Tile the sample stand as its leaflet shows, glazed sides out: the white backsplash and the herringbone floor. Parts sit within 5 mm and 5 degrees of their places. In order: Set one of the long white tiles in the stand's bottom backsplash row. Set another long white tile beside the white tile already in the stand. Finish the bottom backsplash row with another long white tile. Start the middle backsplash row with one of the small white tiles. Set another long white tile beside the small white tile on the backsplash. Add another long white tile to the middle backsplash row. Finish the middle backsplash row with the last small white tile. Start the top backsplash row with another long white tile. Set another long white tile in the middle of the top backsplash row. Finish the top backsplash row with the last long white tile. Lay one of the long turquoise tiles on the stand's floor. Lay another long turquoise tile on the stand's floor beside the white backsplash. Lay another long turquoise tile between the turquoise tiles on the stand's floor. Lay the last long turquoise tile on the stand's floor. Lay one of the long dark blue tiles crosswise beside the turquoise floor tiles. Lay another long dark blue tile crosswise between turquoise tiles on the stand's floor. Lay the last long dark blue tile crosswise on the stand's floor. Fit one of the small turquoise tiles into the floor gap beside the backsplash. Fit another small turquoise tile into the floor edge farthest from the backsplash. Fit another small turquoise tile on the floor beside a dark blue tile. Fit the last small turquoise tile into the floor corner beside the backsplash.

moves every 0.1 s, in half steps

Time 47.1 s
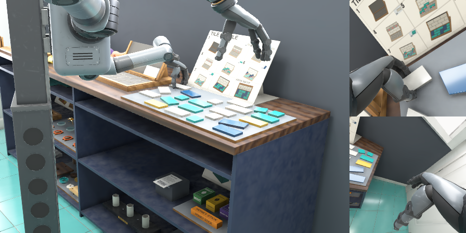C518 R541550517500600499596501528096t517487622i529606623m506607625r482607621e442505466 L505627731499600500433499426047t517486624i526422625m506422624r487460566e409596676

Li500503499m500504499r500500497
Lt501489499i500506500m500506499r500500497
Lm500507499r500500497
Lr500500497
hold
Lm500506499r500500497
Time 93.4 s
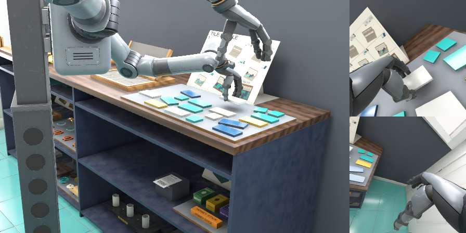C518 R541550517500600499596501528096t517487622i529606623m506607625r482607621e442505466 L555617656499600499428499430046t517484624i526422625m506422624r487458557e453590664

L428484576e431514552
L426488580
L427486578
L428486576
L426486576503500499500
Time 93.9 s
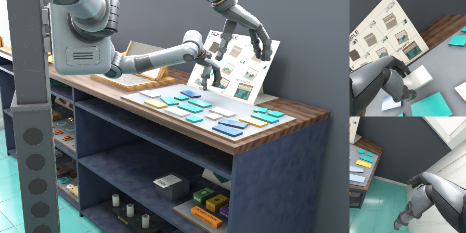C518 R541550517500600499596501528096t517487622i529606623m506607625r482607621e442505466 L537614675499600499428499430046t517484624i526422625m506422624r486457556e433593675

L426488576506502496500
L426488576507502492500e409492532
L423486577512500487500e398488527
L424486575515500485500
L425488573518500483500
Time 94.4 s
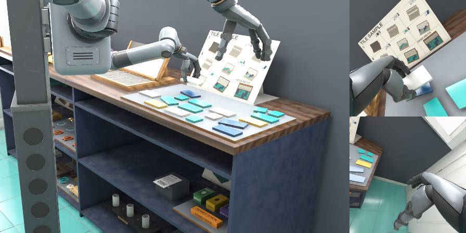C518 R541550517500600499596501528096t517487622i529606623m506607625r482607621e442505466 L515610698509599508428511432046t516484624i526422625m506422624r486457556e407591682

L425488573518500482500
L425488573518500482500
L423488577518500482500
L425490577516502481500e406472470
L427490578517502479500t502489499e417474464
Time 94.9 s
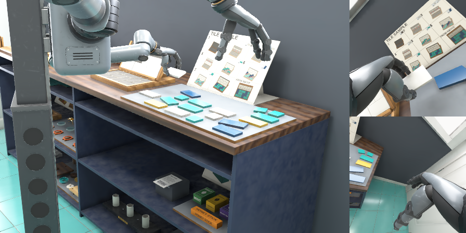C518 R541550517500600499596501528096t517487622i529606623m506607625r482607621e442505466 L495606719526594523431535436046t516484624i526422625m506422624r486457556e378585677

L429490579519500480500e432480459
L431490580518500482500
L433490580516500481500
L434492581516500481500
L434492583518500482500
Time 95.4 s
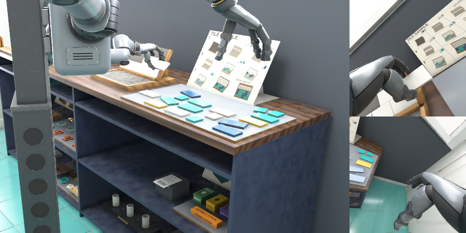C518 R541550517500600499596501528096t517487622i529606623m506607625r482607621e442505466 L477603742542583537439557444046t517485624i526422625m506423624r486457556e364581667

L436492582518500482500
L435492584517500479500
L435490584517502479500
L436490582518500482500
L436492582518500482500
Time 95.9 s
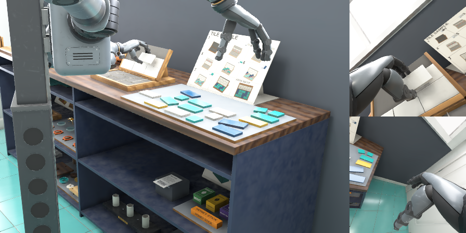C518 R541550517500600499596501528096t517487622i529606623m506607625r482607621e442505466 L459600765556566550450575456046t517485624i526422625m506423624r486457556e366584663

L438492583516500481500
L439492585516500483500t500488498i500504500
L445496586512500487500
L462500577507500492500
L490508556504500495500
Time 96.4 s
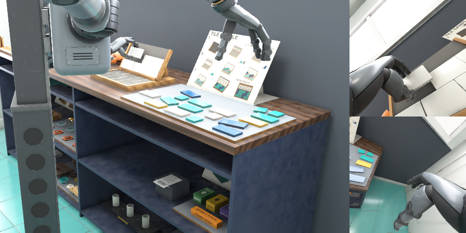C518 R541550517500600499596501528096t517487622i529606623m506607625r482607621e442505466 L445599788565552556461586466046t517484624i526422625m506422624r486457556e372583674

L506510533
L507504514
hold
L501500498
hold
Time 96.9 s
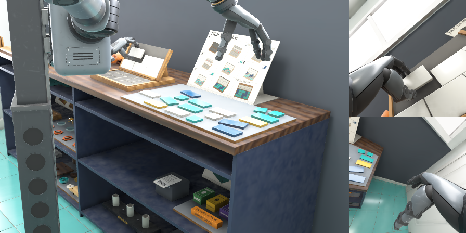C518 R541550517500600499596501528096t517487622i529606623m506607625r482607621e442505466 L446600793565551557462586467046t517484624i526422625m506422624r486457556e376583678

L500502500
hold
hold
hold
L506504502497500501500
L512508507495500502500
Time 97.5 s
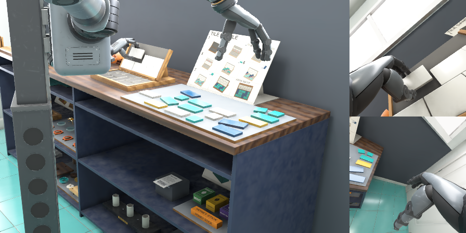C518 R541550517500600499596501528096t517487622i529606623m506607625r482607621e442505466 L446601793565551556461586466046t517484624i526422625m506422624r486457556e377583679

L515510511
L513508510t501492499i500503499m500504499
Lt500497500i500501500m500501500
L502500501t500501500i500499500m500499500
Lt500501500i500498500
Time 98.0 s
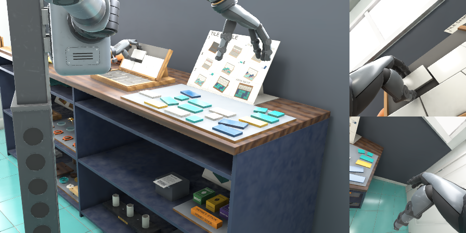C518 R541550517500600499596501528096t517487622i529606623m506607625r482607621e442505466 L449603795564553555461585465048t517486624i526422625m506422625r486457556e379583681

Lt500501500i500498500m500498500
Lt500502500i500497500m500497500
Li500497500
hold
Lt501501500
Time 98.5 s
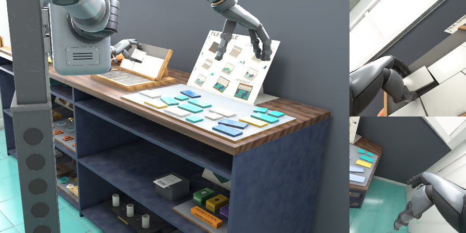C518 R541550517500600499596501528096t517487622i529606623m506607625r482607621e442505466 L449603795565553555461585465053t516488624i527418625m506419624r486457556e379583681

Lm500499500
Lt501502500
hold
hold
L502500494
L505500489
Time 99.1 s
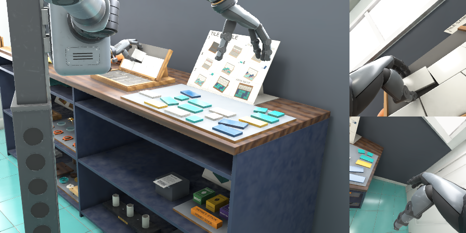C518 R541550517500600499596501528096t517487622i529606623m506607625r482607621e442505466 L449603794565553555461585465054t517489624i527418625m506418624r486457556e379583680

L505500487
L505498487
L501496487
L495492485
L487486479
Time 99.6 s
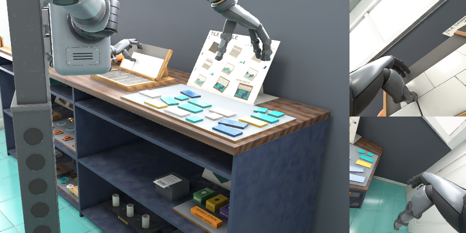C518 R541550517500600499596501528096t517487622i529606623m506607625r482607621e442505466 L449601790564553555461585465056t517490624i527418625m506418624r486457556e377584677

L482480469t500499500r500501502
L502486442497500503500r500501505
L528494421495500507500r500501505
L547500411490500513500t500499500r500501506
L558504411484500517500r500501505
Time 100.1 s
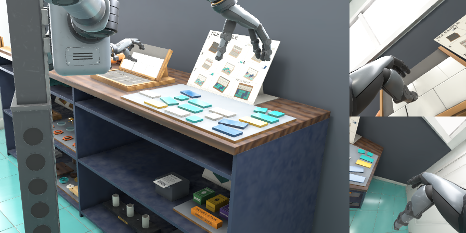C518 R541550517500600499596501528096t517487622i529606623m506607625r482607621e442505466 L455599772560561552455580460055t517489624i527418625m506418624r487459563e368585665

L562508411482502518500r500501504
L561510415484502519500
L563510415483500521500r500500501
L563508415481500520500
L564508412481502520500e488472530
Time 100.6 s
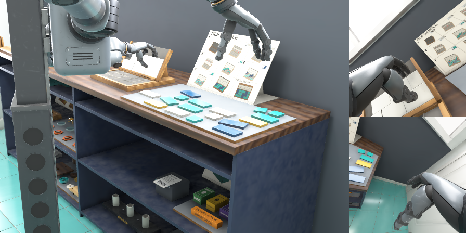C518 R541550517500600499596501528096t517487622i529606623m506607625r482607621e442505466 L471603748547578541442562448054t517489624i527418625m506418624r487460566e363582663

L563510414483502521500i500501500
L561510415483500521500
L563510414481500520500
L563510414481502520500
L563510415483502521500e549500555
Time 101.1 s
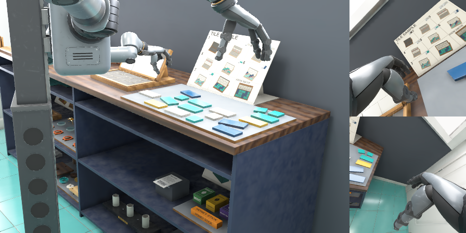C518 R541550517500600499596501528096t517487622i529606623m506607625r482607621e442505466 L488606723531591526432540439054t517489624i527419625m506418624r487460566e368580673

L563508415482500523500
L561508415482500523500
L561510415481500520500
L563510414481500520500
L563510415483502521500
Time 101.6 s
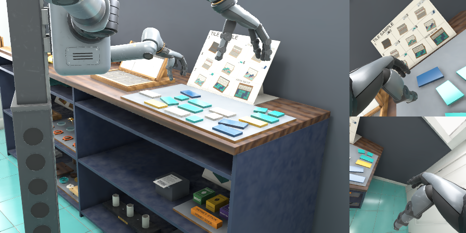C518 R541550517500600499596501528096t517487622i529606623m506607625r482607621e442505466 L502609702514598512427518434054t517489624i527419625m506418624r487460566e389585685

L563510414483502521500
L562512413484500517500e604522499
L561510415487500512500e597518490
L559510414493500508500
L560510412496500505500
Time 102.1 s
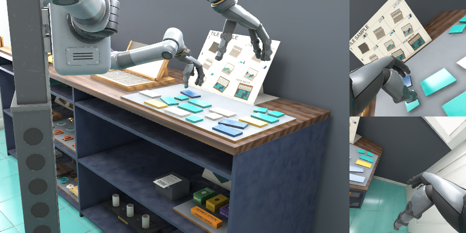C518 R541550517500600499596501528096t517487622i529606623m506607625r482607621e442505466 L520612675499600500425499434054t517489624i527419625m506418624r487460566e417591683

L560512412
L560512412
L560512412
L557512413
L556514415e565496457
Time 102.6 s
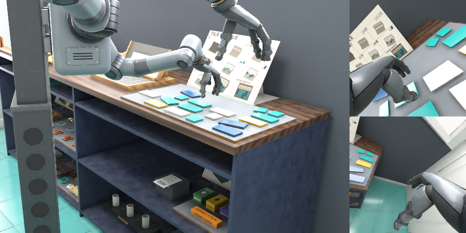C518 R541550517500600499596501528096t517487622i529606623m506607625r482607621e442505466 L537616651498600500425498434054t517489624i527419625m506418624r487460566e438594672

L552518420e560494460
L538522444
L522526468
L510518487
L501510498
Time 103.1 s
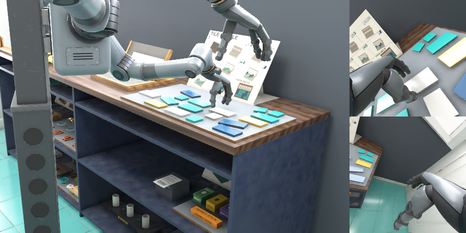C518 R541550517500600499596501528096t517487622i529606623m506607625r482607621e442505466 L544621640498600500425499434054t517489624i527419625m506418624r487460566e448593664

hold
hold
L500500500
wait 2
L498510499
L498522499
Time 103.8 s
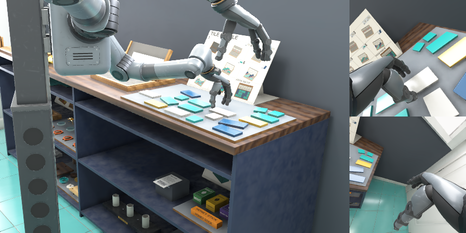C518 R541550517500600499596501528096t517487622i529606623m506607625r482607621e442505466 L544622640499600500425499434054t517489624i527419625m506418624r487460566e447593664

L498526499
L501522498501500498500
L507514492
L512506486
L510502487
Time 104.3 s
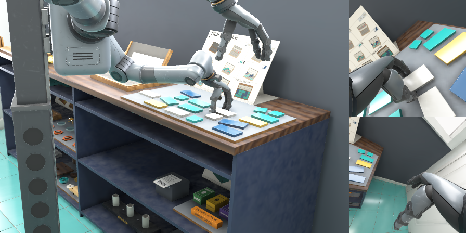C518 R541550517500600499596501528096t517487622i529606623m506607625r482607621e442505466 L545627639499600500425499434054t517489624i527419625m506418624r487460566e447594663

L504504495
L500504500
hold
Li500499500
Lt500497500i500503500m500503500
Lt500492500i499508500m500508500
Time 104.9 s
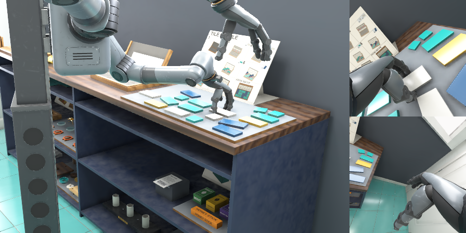C518 R541550517500600499596501528096t517487622i529606623m506607625r482607621e442505466 L546627638500600500425500434054t517489624i527419625m506418624r487460566e447594662

Lt500488500i499512500m500512500
Lt500488500i499511500m500511500
Lt500497500i500500499m500500499
Lt501492499i500500499m500500499r500500498
Lt501487498i500502499m500502499r500500497
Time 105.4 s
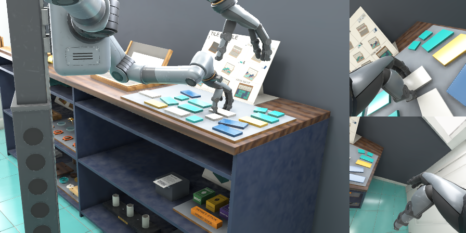C518 R541550517500600499596501528096t517487622i529606623m506607625r482607621e442505466 L546627638500600500425500434047t517487624i526424625m506423625r487460566e448594662

Lt501489498m500504499
Lt501489499i499507500m500506499r500500497
Lt501489499r500500497
Lm500506499
Lr500500497
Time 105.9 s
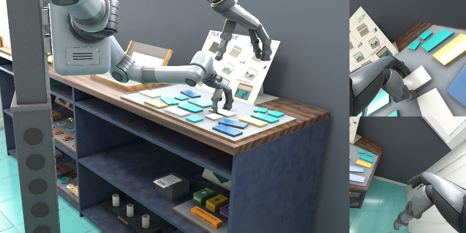C518 R541550517500600499596501528096t517487622i529606623m506607625r482607621e442505466 L546627638500600500425500434046t517485624i526423625m506423625r487460561e447594662

L499494502
L499478502
L508470506i500506499r500499498
L520480508
L520500508
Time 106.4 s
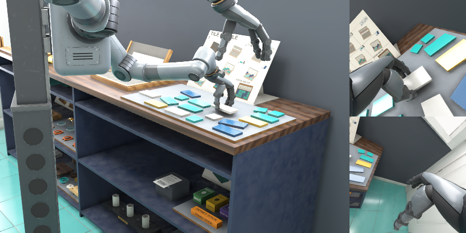C518 R541550517500600499596501528096t517487622i529606623m506607625r482607621e442505466 L549623639500600500425500434046t517485624i526423625m506423625r487459558e450592662

L511522505r500499499
L503526503
hold
hold
hold
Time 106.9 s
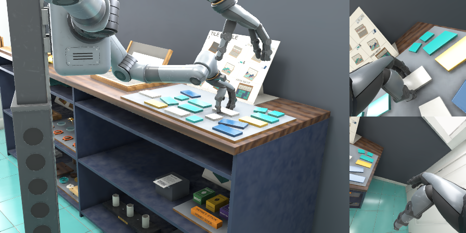C518 R541550517500600499596501528096t517487622i529606623m506607625r482607621e442505466 L549627640499600500425500434046t517485624i526423625m506423625r487458557e450593662

L500500500
Lt500495500i500503500m500502500
Lt500501500i500499500m500499500
hold
Lt500501500i500498500m500498500
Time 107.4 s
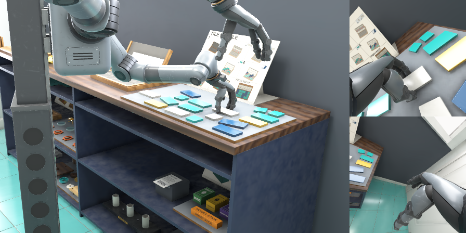C518 R541550517500600499596501528096t517487622i529606623m506607625r482607621e442505466 L549627640499600500425500434049t517487624i526422625m506422625r487458557e450593662

Lt500502500i500498500m500498500
Lt500503500i500497500m500497500
Li500496500m500497500r500501502
Lt500501500r500501505
Lr500501505
Lm500499500r500501506
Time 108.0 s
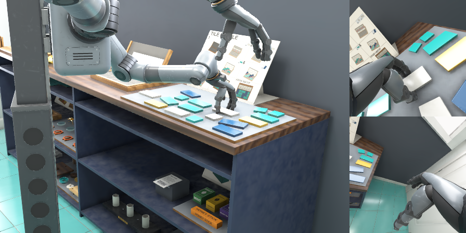C518 R541550517500600499596501528096t517487622i529606623m506607625r482607621e442505466 L549627640499600500425500434056t517490624i527417625m506418625r487459562e450593662

Lr500501505
Lt500499500
Lr500500502
L498488499e504494506
L499472497t500500499
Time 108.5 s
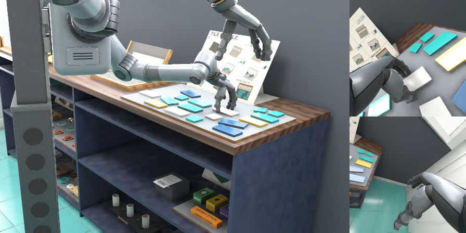C518 R541550517500600499596501528096t517487622i529606623m506607625r482607621e442505466 L549625640499600500425500434055t517489624i527417625m506417625r487460566e450592662

L489462478500502500500
L471464449499504502500t500501500
L459474427499506502500
L455488419500506500500
L464504434500504500500
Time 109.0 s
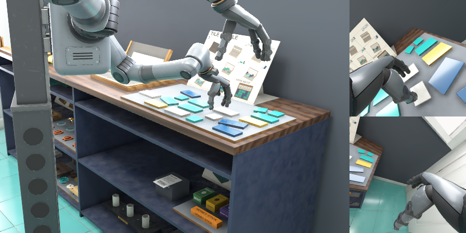C518 R541550517500600499596501528096t517487622i529606623m506607625r482607621e442505466 L541618624499600499422499437056t517490624i527417625m506417625r487460566e449594658

L476518458
L489520480
L496512494
hold
hold
L502500501
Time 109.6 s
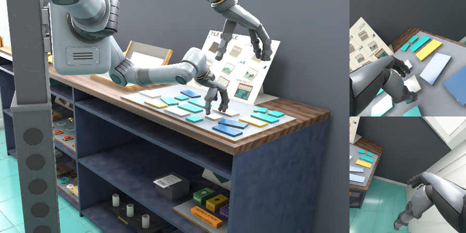C518 R541550517500600499596501528096t517487622i529606623m506607625r482607621e442505466 L538622620499600499422499437056t517490624i527417625m506417625r487460566e448595655

hold
hold
L499502502
L499512502500502500500
L500522504502504501500e497500512
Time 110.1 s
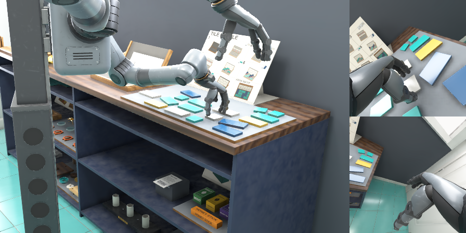C518 R541550517500600499596501528096t517487622i529606623m506607625r482607621e442505466 L538623620499600499422499438056t517490624i527417625m506417625r487460566e447596655

L500526504
L501524503
L500516500
hold
Lm500499500
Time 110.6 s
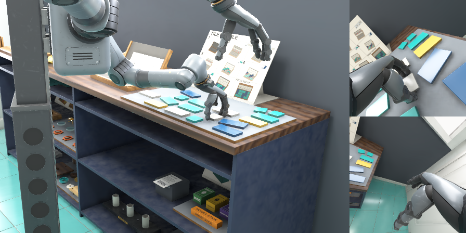C518 R541550517500600499596500528096t517487622i529606623m506607625r482607621e442505466 L539627621499600500421500439056t517490624i527417625m506417625r487460566e447596657

Lt500497500i500502500m500503500
Lt500492500i499508500m500509500
Lt500488500i499511500m500512500
Lt500489500i499512500m500512500
Lt500499499i500500499m500502499
Lt501494499i500499499m500502499r500500499
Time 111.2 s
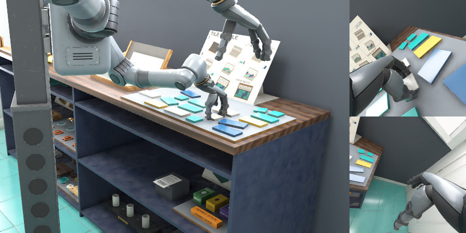C518 R541550517500600499596501528096t517487622i529606623m506607625r482607621e442505466 L539627621499600501421500439046t516486624i526423625m506424625r487460566e447596657

Lt501489498i500501499m500504498r500500497
Lt501488499i500503500m500505499
Lt501488499i500505500m500507499r500500497
Lr500500497
Lr500500497
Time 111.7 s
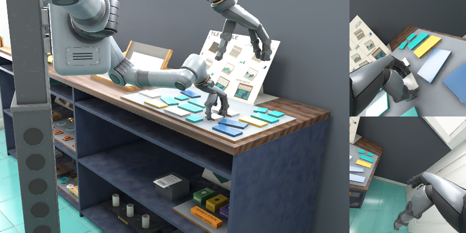C518 R541550517500600499596501528096t517487622i529606623m506607625r482607621e442505466 L539627621499600500421500439046t517485624i526422625m506423625r487460562e447596657

Lr500500497
hold
Lr500499497
L498494499
L497474501
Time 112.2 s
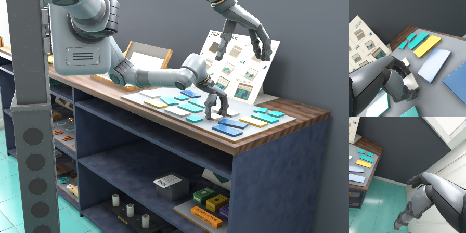C518 R541550517500600499596501528096t517487622i529606623m506607625r482607621e442505466 L538626621499600500421499439046t517485624i526422625m506423625r487459558e447596657

L490456520500502500500r500499499
L471452549501506498500
L456460575502510494500e447500565
L447474586506516492500e426496580
L445484592506522490500e408488583
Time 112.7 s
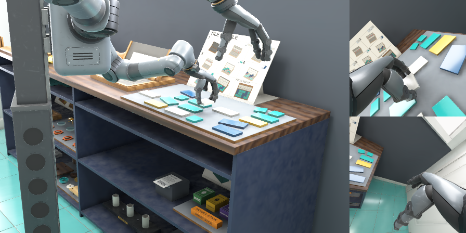C518 R541550517500600499596501528096t517487622i529606623m506607625r482607621e442505466 L529616637504600503415505447046t517485624i526422625m506423625r487458557e437595669

L445488592507524488500e394478584
L443490591508526486500e385466580
L444490589508524486500e380452572
L443490591509522484500e375438561
L443490591507520483500e376428551
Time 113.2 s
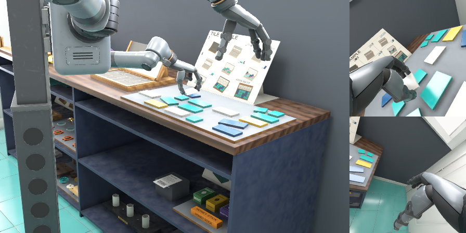C518 R541550517500600499596501528096t517487622i529606623m506607625r482607621e442504466 L514613663519598507407520468046t517485624i526422625m506423625r487458557e405584690

L443490591505518483500e379418537
L446490590505514483500
L443490591504514484500
L443490591504512484500
L443490591505508483500
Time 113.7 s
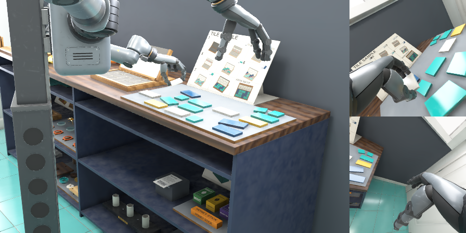C518 R541550517500600499596501528096t517487622i529606623m506607625r482607621e442505466 L501610685533594507408534481046t517485624i526422625m506423625r487458557e375563694

L444492594503506482500
L444492594502504484500
L445492592502502484500
L446492590505500483500
L442492593503498482500
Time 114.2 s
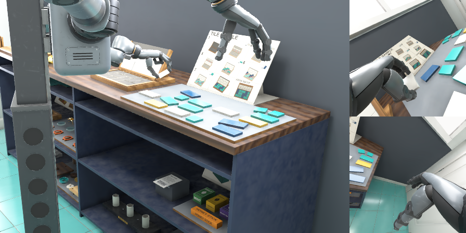C518 R541550517500600499596501528096t517487622i529606623m506607625r482607621e442505466 L486607710548587508414549486046t517485624i526422625m506423625r487458557e359555684

L442490593503496482500
L445490592502494484500
L446492590504492484500
L446492590505490483500
L446490590505488483500t500489498m500507498r500499499
